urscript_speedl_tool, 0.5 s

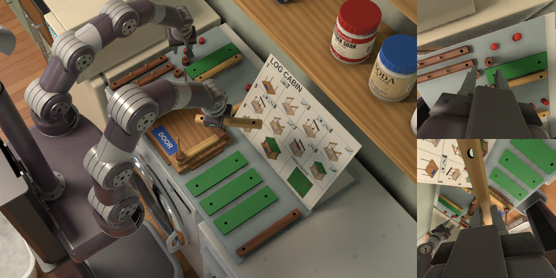R -8 1399 895, 11 96 27, -19 29 -94, 25. L -138 1578 1312, -5 97 25, 99 2 13, 41. Base. Camera 1694, -2 86 51, 100 3 0

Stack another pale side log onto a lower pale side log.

speedl(in_tool([-0.148, -0.007, 0.031, -0.45, -0.44, -1.18]), a=5) # right
rq_move(254) # right
speedl(in_tool([0.001, 0.009, 0.078, 0.01, 0.02, -0.10]), a=5) # left
rq_move(144) # left
set_base([0.000, 0.000, 0.000])
